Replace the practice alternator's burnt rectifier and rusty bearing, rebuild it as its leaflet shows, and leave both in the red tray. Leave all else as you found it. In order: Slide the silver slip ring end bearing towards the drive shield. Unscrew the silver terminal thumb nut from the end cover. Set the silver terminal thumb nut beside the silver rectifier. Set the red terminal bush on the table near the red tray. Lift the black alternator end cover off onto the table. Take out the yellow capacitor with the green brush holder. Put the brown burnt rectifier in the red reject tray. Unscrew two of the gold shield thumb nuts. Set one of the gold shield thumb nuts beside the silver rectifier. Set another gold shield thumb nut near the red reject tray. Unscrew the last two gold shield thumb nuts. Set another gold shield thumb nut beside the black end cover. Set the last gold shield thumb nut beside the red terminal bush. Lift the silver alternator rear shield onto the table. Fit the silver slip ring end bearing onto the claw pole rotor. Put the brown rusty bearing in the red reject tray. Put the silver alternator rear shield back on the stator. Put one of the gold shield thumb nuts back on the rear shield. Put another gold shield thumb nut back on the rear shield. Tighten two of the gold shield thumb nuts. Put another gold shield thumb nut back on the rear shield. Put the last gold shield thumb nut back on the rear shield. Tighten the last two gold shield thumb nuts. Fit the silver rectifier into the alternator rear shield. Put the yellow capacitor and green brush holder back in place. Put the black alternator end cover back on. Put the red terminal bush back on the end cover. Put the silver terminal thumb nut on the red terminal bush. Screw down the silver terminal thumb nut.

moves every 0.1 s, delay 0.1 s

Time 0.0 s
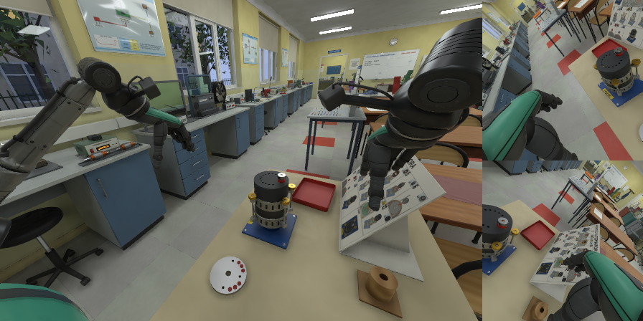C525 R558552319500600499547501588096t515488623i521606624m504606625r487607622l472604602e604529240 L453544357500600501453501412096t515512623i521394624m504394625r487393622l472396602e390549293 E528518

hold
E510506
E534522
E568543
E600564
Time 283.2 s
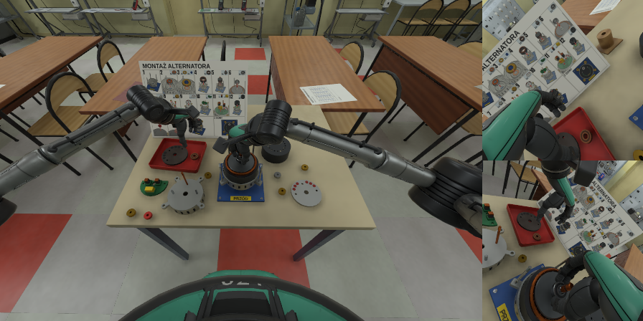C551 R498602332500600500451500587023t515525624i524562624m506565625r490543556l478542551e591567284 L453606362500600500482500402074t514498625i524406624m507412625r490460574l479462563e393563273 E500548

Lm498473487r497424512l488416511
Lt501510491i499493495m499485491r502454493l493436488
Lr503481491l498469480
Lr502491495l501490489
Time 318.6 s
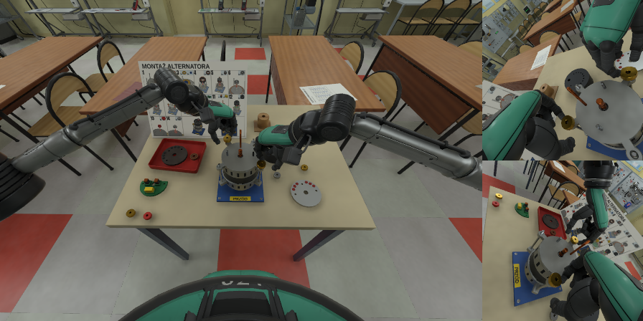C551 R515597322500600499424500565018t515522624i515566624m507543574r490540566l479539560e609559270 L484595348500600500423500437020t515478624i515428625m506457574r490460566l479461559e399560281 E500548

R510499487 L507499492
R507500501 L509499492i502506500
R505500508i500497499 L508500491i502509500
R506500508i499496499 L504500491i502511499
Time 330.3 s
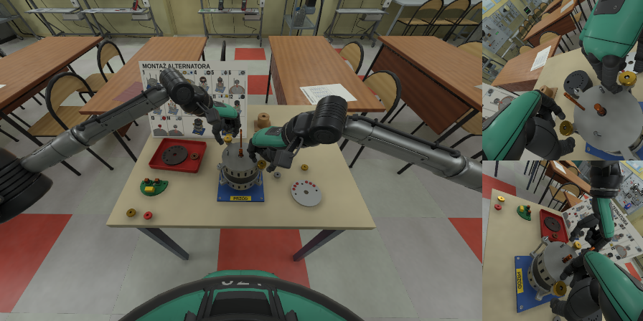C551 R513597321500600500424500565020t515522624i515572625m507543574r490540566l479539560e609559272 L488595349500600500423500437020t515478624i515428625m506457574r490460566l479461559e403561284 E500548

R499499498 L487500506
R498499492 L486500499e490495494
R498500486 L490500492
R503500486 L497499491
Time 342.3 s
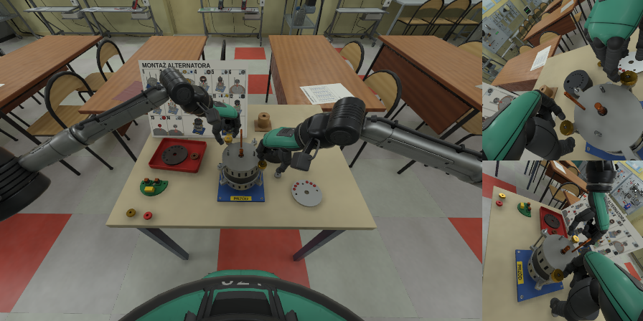C551 R520597320500600500424500565023t515522624i514577625m507543574r490540566l479539560e614556265 L489596348500600500423500437020t515478624i515429625m506457574r490460566l479461559e403560283 E500548

R505499510
R494499515i500499500
R475500504i500506501
R471500495i500507501e483508519
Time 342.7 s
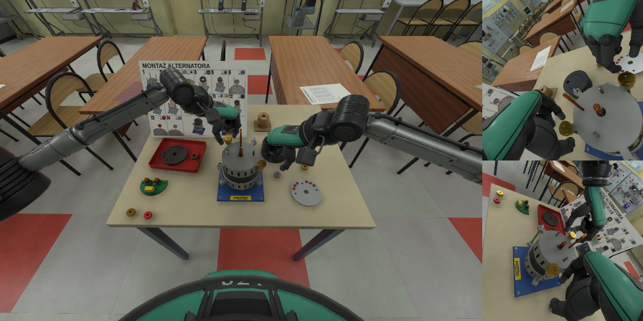C551 R521597323500600500424500565016t515522624i515564624m507543574r490540566l479539560e614556267 L489595349500600500423500437020t515478624i515429625m506457574r490460566l479461559e403560284 E500548

R483499495i500506501
R495499497
hold
hold
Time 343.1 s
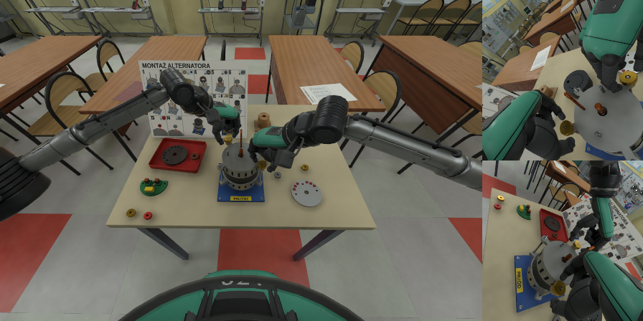C551 R514597321500600500424500565020t515522624i515571625m507543574r490540566l479539560e610559271 L489596349500600500423500437020t515478624i515429625m506457574r490460566l479461559e403560284 E500548

hold
R498500493
R496499486
R502499486
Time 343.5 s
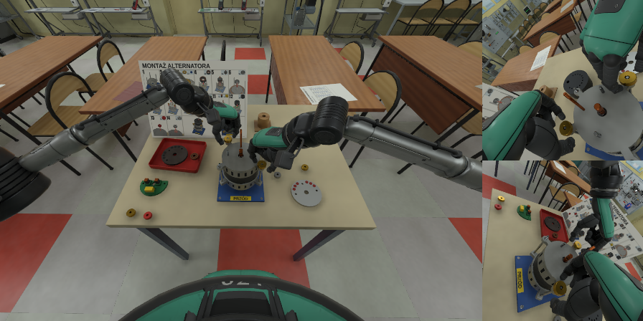C551 R513597320500600500424500565020t515522624i515572625m507543574r490540566l479539560e610559271 L489596348500600500423500437020t515478624i515429625m506457574r490460566l479461559e403560284 E500548

R509500490
R509500499
R505500506i500498500
R505500509i500496500
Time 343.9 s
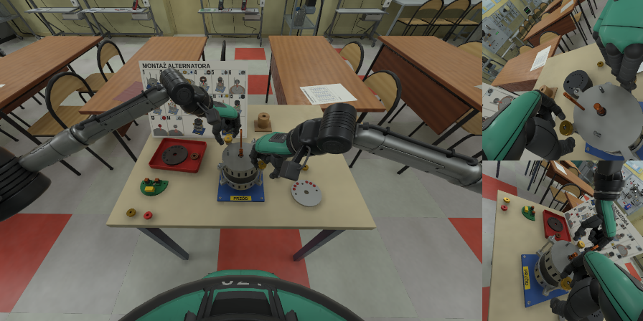C551 R515597316500600500424499565022t515522624i515575626m507543574r490540566l479539560e612558268 L489595349500600500423500437020t515478624i515429625m506457574r490460566l479461559e403560284 E500548

R507500510i499496500
R510500510i498496499
R512500509i498494499
R515500508i498493499
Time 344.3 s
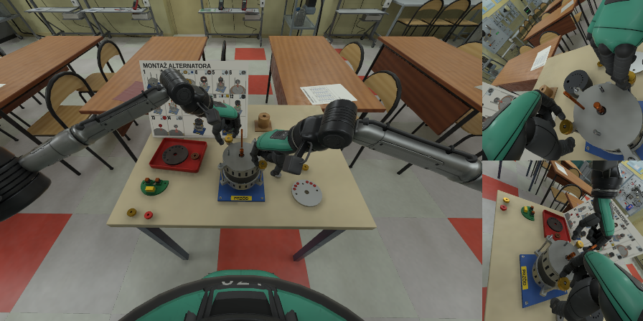C551 R516597318499600500423500564022t515522624i517575626m507543574r490540566l479539560e613558269 L489595349500600500423500437020t515478624i515429625m506457574r490460566l479461559e403560284 E500548

R515501503i498489499
R513501496i500486498
R508500492i501487498
R505499503i501491498
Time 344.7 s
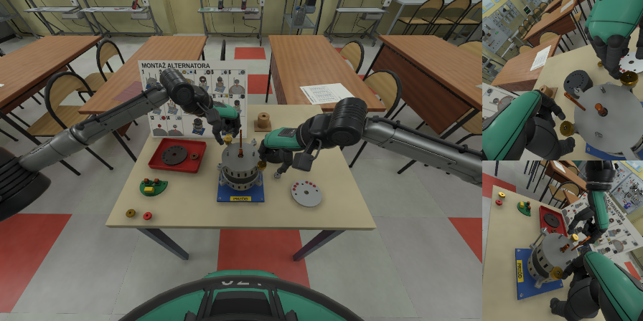C551 R521597319500600500424500565021t515522624i514573626m507543574r490540566l479539560e615556265 L489596348500600500423500437020t515478624i515429625m506457574r490460566l479461559e402560283 E500548

R500499515
R481500511i500503501
R464501496i500506501
R478500483i500506501
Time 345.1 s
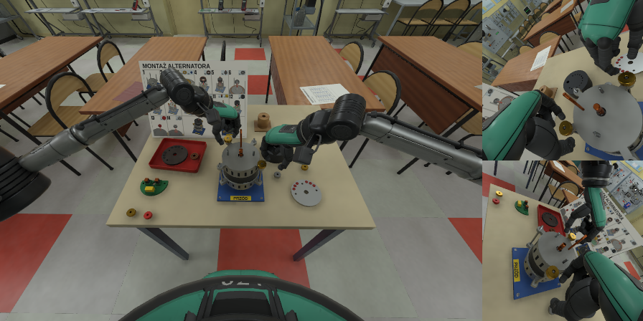C551 R519597323500600500424500565017t515522624i515565624m507543574r490540566l479539560e612557268 L489595349500600500423500437020t515478624i515429625m506457574r490460566l479461559e403560284 E500548

R501499478
R510499488
R507500500i500498500
R505501508i500495500
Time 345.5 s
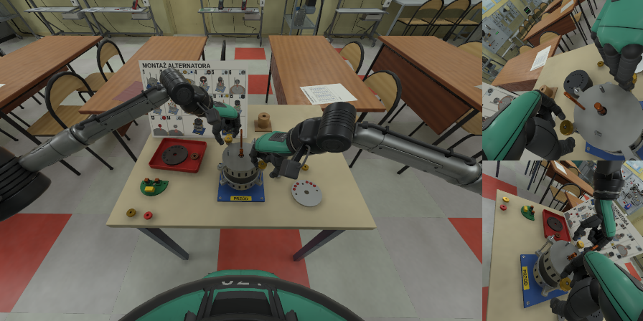C551 R515597317500600501424500565022t515522624i515576626m507543574r490540566l479539560e612559268 L489595349500600500423500437020t515478624i515429625m506457574r490460566l479461559e403560284 E500548

R506500509i500493499
R509500509i499493499
R512501509i498493499
R516501508
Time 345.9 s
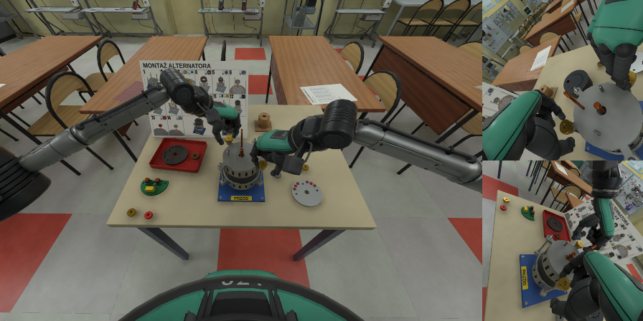C551 R516597318499600500423500564022t515522624i518575626m507543574r490540566l479539560e613558268 L489595349500600500423500437020t515478624i515429625m506457574r490460566l479461559e403560284 E500548

R518501507i496491499
R515501498i498485498
R510500493i501485498
R506499503i501489498e503494499
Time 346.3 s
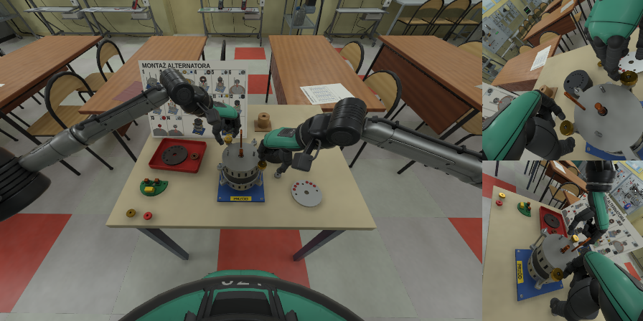C551 R521597319500600500424500565022t515522624i514574626m507543574r490540566l479539560e615556264 L489596348500600500423500437020t515478624i515429625m506457574r490460566l479461559e403560283 E500548

R500499515i500493499
R480500510i500504501
R464501496i500507501
R478500484i500507501
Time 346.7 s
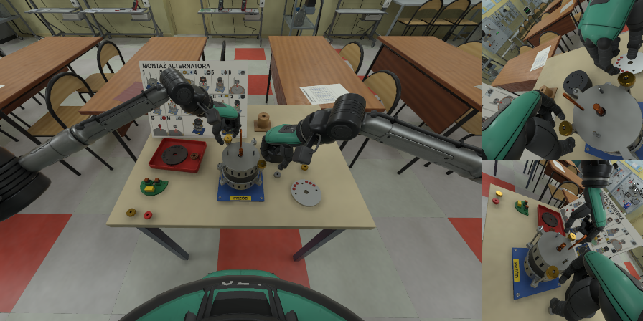C551 R519597323500600500424500565017t515522624i515564624m507543574r490540566l479539560e613557269 L489595349500600500423500437020t515478624i515429625m506457574r490460566l479461559e403560284 E500548

R501499478i500504500
R510499487i500501500
R507500500
R505500508
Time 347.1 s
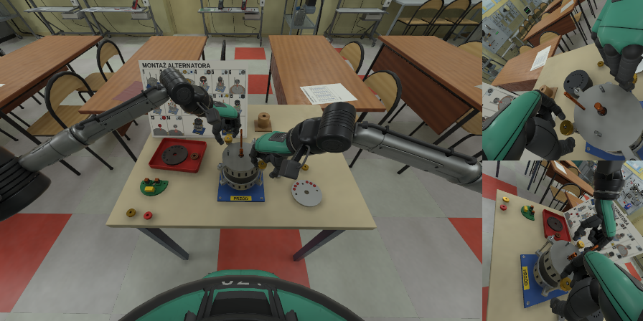C551 R515597316500600500424500565022t515522624i515576626m507543574r490540566l479539560e612558269 L489595349500600500423500437020t515478624i515429625m506457574r490460566l479461559e403560284 E500548

R506500510i500493499
R509500510i499493499
R512500509i498493499
R516500508
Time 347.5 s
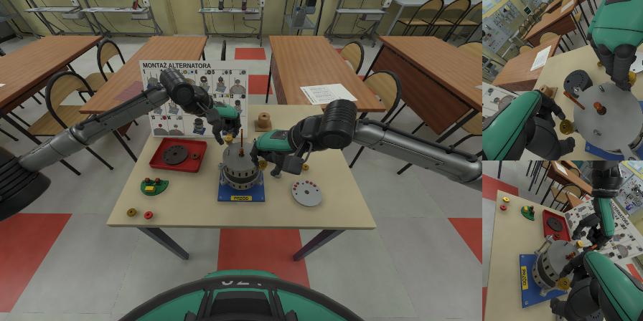C551 R516597318499600500423500564022t515522624i518575626m507543574r490540566l479539560e613558268 L489595349500600500423500437020t515478624i515429625m506457574r490460566l479461559e403560284 E500548

R518501505i498490499
R514501497i499485498
R508500493i501485498
R505499503i501489498
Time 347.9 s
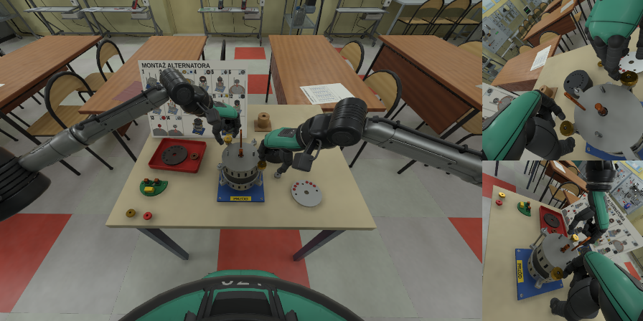C551 R521597319500600500424500565021t515522624i514574626m507543574r490540566l479539560e615556265 L489596348500600500423500437020t515478624i515429625m506457574r490460566l479461559e402560283 E500548

R501499514
R485499511i500503501
R470500499i500507501
R476500494i500507501
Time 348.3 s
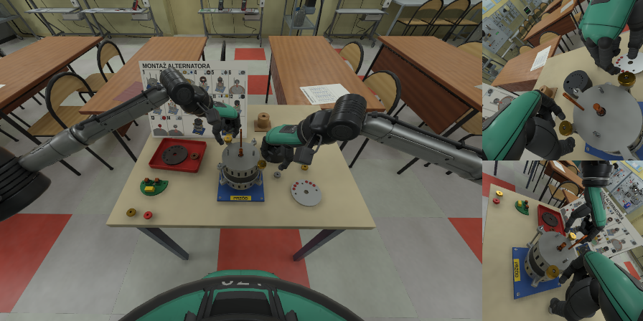C551 R520597323500600500424500565017t515522624i515564624m507543574r490540566l479539560e613557268 L489595349500600500423500437020t515478624i515429625m506457574r490460566l479461559e403560284 E500548

R490500495i500504500
hold
hold
hold
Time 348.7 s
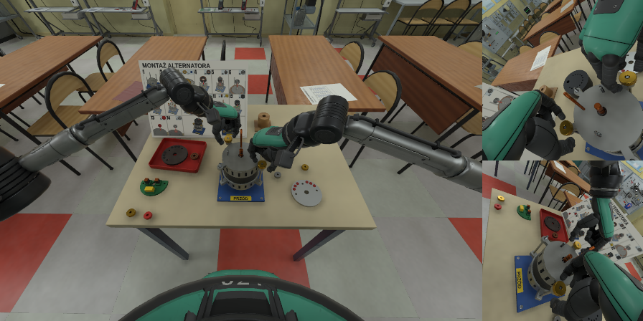C551 R514597321500600500424500565020t515522624i515572625m507543574r490540566l479539560e609559271 L489595349500600500423500437020t515478624i515429625m506457574r490460566l479461559e403560284 E500548

hold
R499489500t500498500i500501500 L500489500t500502500i500498500
R500477500 L500476500
R500468499e500486507 L500466500
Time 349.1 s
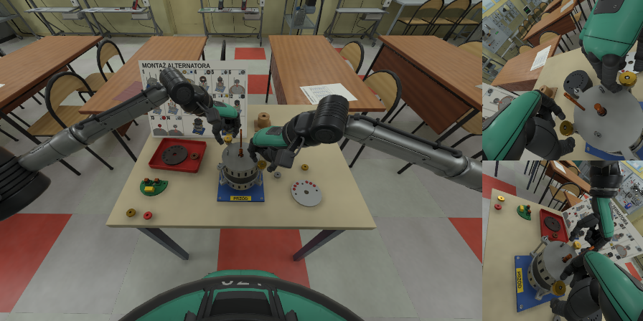C551 R514595321500600500424500565021t515522624i515572625m507543574r490540566l479539560e609559271 L489594348500600500423500437020t515478624i515429625m506457574r490460566l479461559e403560284 E500548

R502464501 L498463498
R509463505 L488463493
R519467510499501500500 L476470487500499500500
R531481517 L464482480
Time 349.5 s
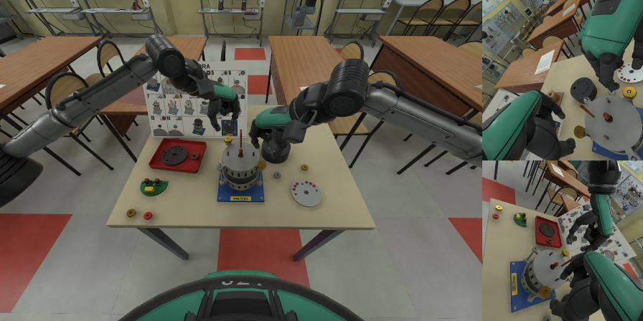C551 R515581322500600500424500565022t515520624i515573625m507543574r490540566l479539560e609553274 L487579347500600500423500437022t515479624i515427625m506457574r490460566l479461559e401554285 E500548

R540498521500501500500 L456496475500499500500
R541515522500502500500 L454508473499499501500
R538526521500502500500 L455515473499499500500
R533535518500502500500 L456522475499499500500
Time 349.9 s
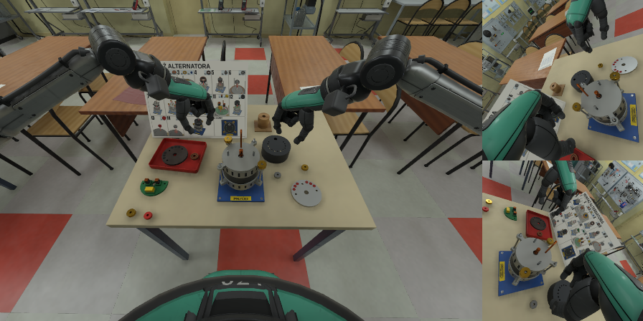C551 R531579331500600500426500567022t515520624i515573625m507543574r490540566l479539560e616550267 L469576338500600501424501435022t515479624i515427625m506457574r490460566l479461559e387551272 E500548

R529540516500502500500 L458528476499499500500
R528542515500502500500 L459530477499498500500
R528542515500502500500 L460530477
R528542515501502499500 L461530477
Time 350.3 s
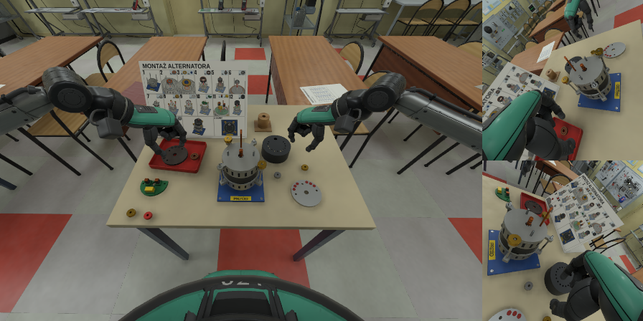C551 R544595338499600499427500569022t515520624i515573625m507543574r490540566l479539560e619552260 L451587327500600501425501433022t515479624i515427625m506457574r490460566l479461559e375545250 E500548

R528542515501502499500 L461531477499499500500
R526543514500502500500e498508499 L460530478499498500500
R522543512e497508501 L460530477
R514538508501501500500 L460530477500499500500
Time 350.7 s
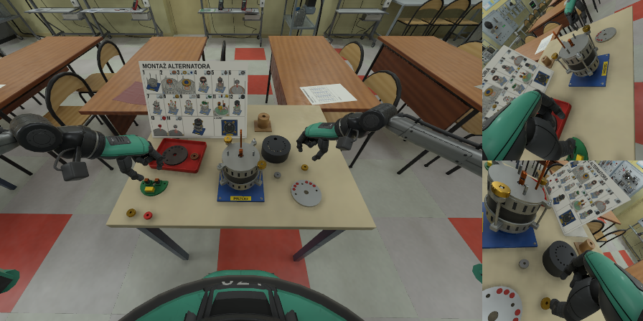C551 R556614344500600499429500571022t515520624i515573625m507543574r490540566l479539560e618555259 L434600317500600500427500432022t515479624i515427625m506457574r490460566l479461559e371532234 E500548

R505532503 L461530478500498500500e502483480
R500519500 L462532479
L466533481500499500500
L478534487
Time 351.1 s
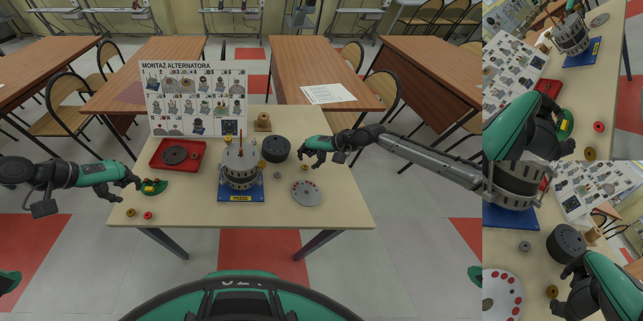C551 R559627346499600500430500571022t515520624i515573625m507543574r490540566l479539560e617559259 L417613308501600500428501430023t515479624i515427625m506457574r490460566l479461559e371523225 E500548

L491532494
L498520498
L500507500
L501500500500500501500
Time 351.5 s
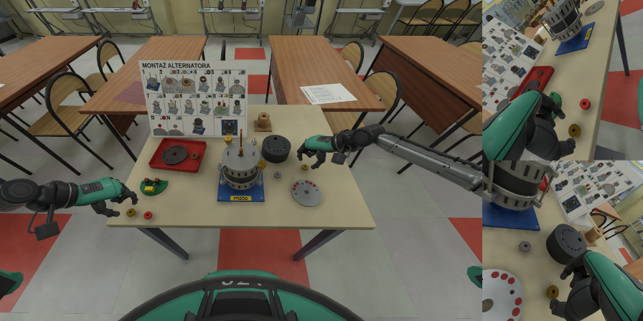C551 R559627346500600500430500571022t515520624i515573625m507543574r490540566l479539560e617559259 L411626304501600500429501430023t515479624i515427625m506457574r490460566l479461559e371527226 E500548

hold
hold
hold
hold
hold
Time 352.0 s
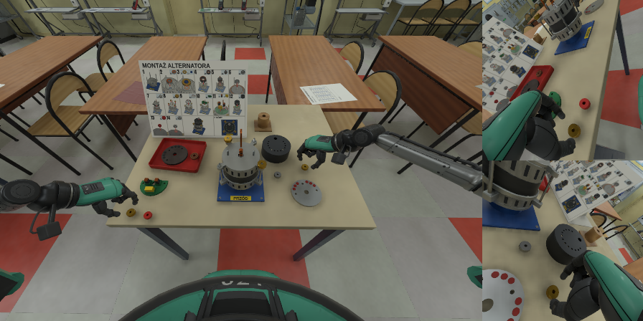C551 R559627346500600500430500571022t515520624i515573625m507543574r490540566l479539560e617559259 L411626304500600500429500430023t515479624i515427625m506457574r490460566l479461559e371527226 E500548

R500499499 L500499500
hold
hold
hold
R501508500 L501508498
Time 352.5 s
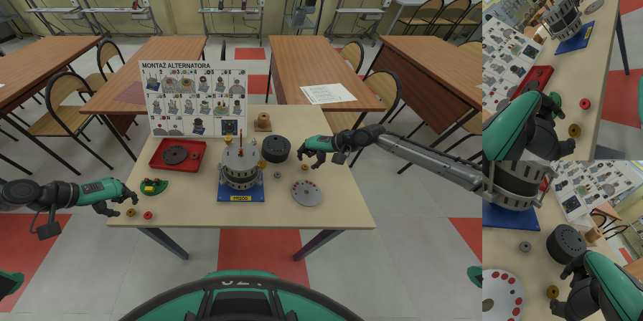C551 R559627346500600500430500571022t515520624i515573625m507543574r490540566l479539560e617559259 L411626304500600500429500430023t515479624i515427625m506457574r490460566l479461559e371526226 E500548

R501516501 L501515497
R501518501 L501517498
R501514501 L500515499
R500508500 L500509500
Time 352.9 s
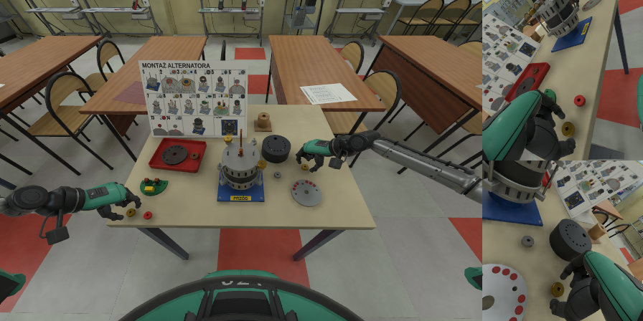C551 R560633346500600500430500571022t515520624i515573625m507543574r490540566l479539560e616561259 L411632303500600500429500430023t515479624i515427625m506457574r490460566l479461559e371529228 E500548

hold
hold
Rt500503500i500499500 Lt500497500i500502500
Rt500505500i500496500 Lt500495500i500504500
Lt500495500
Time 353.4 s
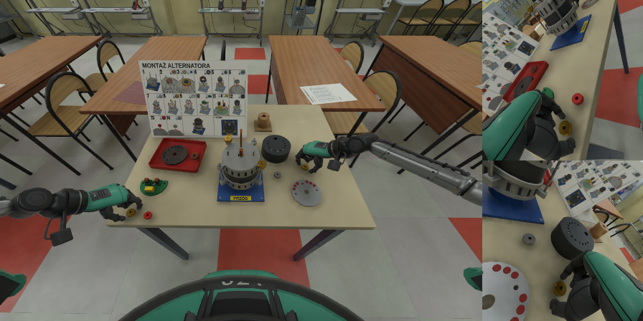C551 R560635346500600500430500571022t515521624i515572625m507543574r490540566l479539560e615562260 L411633304500600500429500430021t515478624i515428625m506457574r490460566l479461559e371530229 E500548

Rt500505500i500496500 Lt500496500i500504500
Rt500504500i500496500 Lt500496500i500504500
Rt500504500 Lt500496500i500504500
Rt500504500i500496500 Lt500496500i500504500
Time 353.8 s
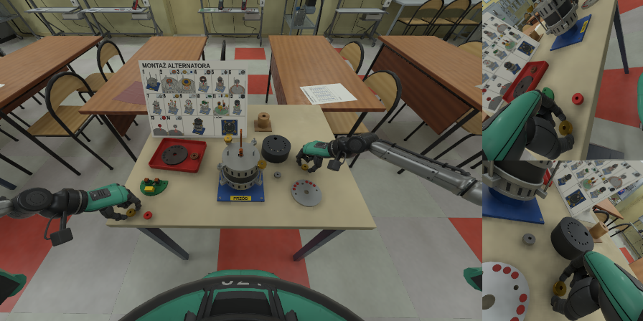C551 R560635346500600500430500571014t515526624i515568625m507543574r490540566l479539560e615562260 L411633304500600500429500430013t515473624i516433625m506457574r490460566l479461559e371530229 E500548

Rt500504500i500496500 Lt500496500i500505500
Rt500504500i500496500 Lt500501500i500505500
Rt500502500i500501500 Lt500497499i500504499
R500501500t501506498i501495498l500500499 Lt500490497i501510497m500500498r500499498l500499498
Rt501512496i502488496m500500497r500500497l501500497 Lt501482495i502514495m500500497r500500497l501500497
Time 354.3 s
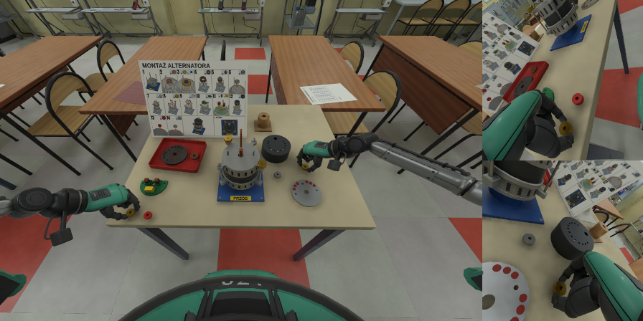C551 R560634346500600500430500571011t515529625i515565625m507543574r490540566l479539560e615562260 L411633304500600500429500430010t515472624i515436626m506457574r490460566l479461559e371530229 E500548

R500500500t501517495i502483495 Li502514495m500500497l501500497
R500497500m500500497r500500497 L500496500t502482495i502515495m500500497r500500497l501499498
R500493500m500500497r500500497l501500497 L500492500m500500497r500500497l501500498
R500487500m500500497r500500497 L500487500m500500497l500500498
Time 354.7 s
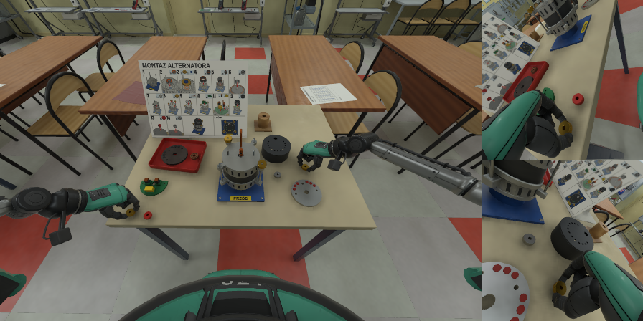C551 R560634346500600500430500571008t515530624i515563625m507543571r490540563l479539557e615562259 L411632303500600500429500430008t515470624i515437625m506456570r490460562l479460556e371530229 E500548

R500483500m500500497r500500497 L500484500i503516495m500500497r500500497l500500498
R500480500m500500497r500500497l500500498 L500481500
R500481500 L500481500m500500497r500499497l500499498
R500488500m500500497r500501498l500501498 L500488500
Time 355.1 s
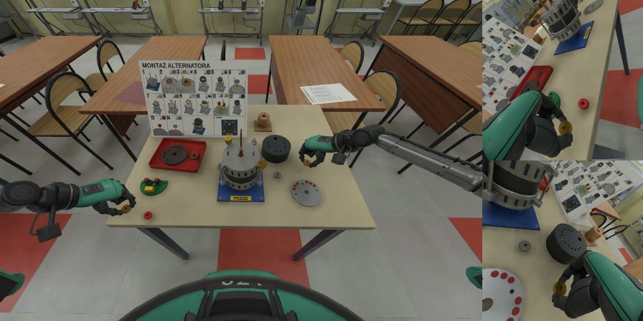C551 R560627346500600500430500571008t515530624i515563625m507543567r491540559l479539554e617560259 L411625304500600500429500430008t515469624i516437625m507456567r490460559l479460554e371526226 E500548

Lm500500497l500499498
Lm500499498r499499498
Rm500501498r499501499l500501499
R499498500500499500500 L502498500
R491489499500495500500 L513492503500497500500t503483495m500499499r500498499l500499499
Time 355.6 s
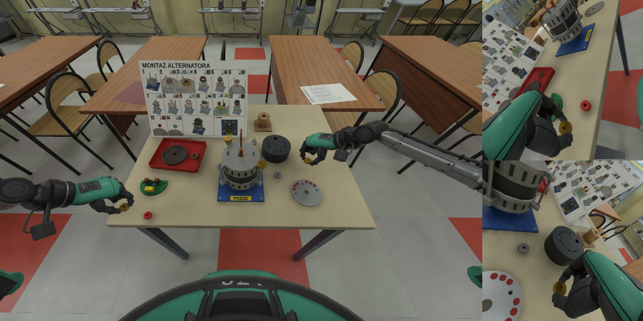C551 R560625346500600500430500571008t515530624i515563625m507544564r491541558l479540552e617558259 L411623303500600500429500430008t515469624i516437625m507456564r490459557l478459551e371525225 E500548

R482479499500490500500m500501499r500501499l500501499 L525485506500494500500
R475472500500485499500 L535479509500492500500
R470467500500483499500 L541476511500490500500
R468464500499482500500r500502499 L544474512500489500500
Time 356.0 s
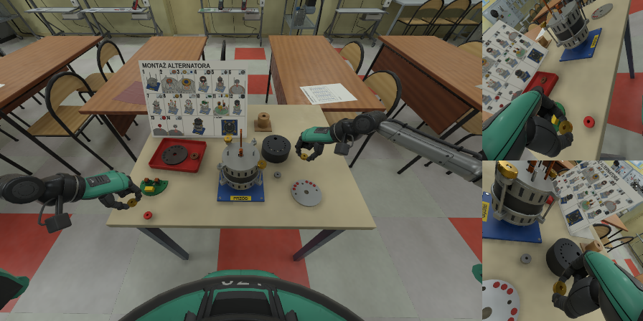C551 R553617346500600500421500561009t515530624i515563625m507545563r490542556l478542551e616558262 L421617306500600500434500425009t515469624i516436625m507455563r490457556l478458551e371524227 E500548

R467463499499481500500 L544472513500488500500
R467463499500481500500e485494525 L544472513500488500500
R467464500500481500500 L544472513501488499500
R467469500499482500500 L545472513501488499500
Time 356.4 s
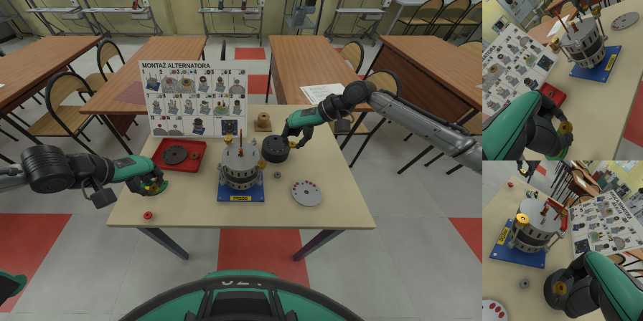C551 R539601346501600500407501537009t515531624i515563625m507545563r490543556l478542551e610557272 L440606311500600500447499415009t515469624i516436625m507455563r490457556l478458550e371532233 E500548

R465475499499482501500 L545472513500488500500e512541545
R459484500500482501500 L545473512500488500500e520540552
R454492500500482500500 L545474512500488500500
R459499499500485500500 L546481512500488500500
